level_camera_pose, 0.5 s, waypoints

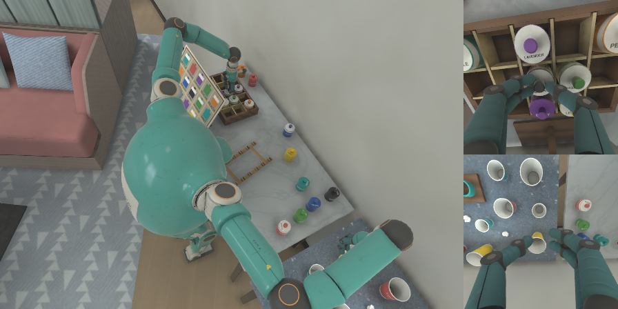R 450 861 180, -1 100 -1, -47 0 88, 25, tips 0 -21 145, 12 20 147, -12 20 147. L 89 1103 1100, 0 100 2, 30 2 -95, 16, tips 0 15 144, 12 -17 146, -12 -18 146. Base. Camera 1970, 8 85 52, 100 -9 0
R613715295499600499453500588025t500500500i500500500m500500500 L522776525500600502530502405016t500500500i500500500m500500500 B500500500

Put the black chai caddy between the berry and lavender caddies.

Rt500499499 L523770524500600502531502405022t500503500i500500499m500501499
